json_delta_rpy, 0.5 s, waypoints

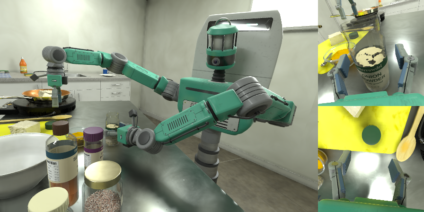R 591 -552 123, 0 0 -100, -54 -84 0, 76. L 510 -260 68, -3 -100 -9, -100 3 0, 88. Base. Camera 942 285 356, -78 -56 -26, -60 79 9

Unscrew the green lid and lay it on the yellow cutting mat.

{"right": {"position": {"x": 0.0, "y": 0.1, "z": 0.0}}, "left": {"position": {"x": 1.2, "y": 33.7, "z": 7.4}, "rotation": {"roll": 0.0, "pitch": 0.0, "yaw": 0.1}}, "base": {"forward": 0.1, "left": -0.2, "turn_left": 0.0}}
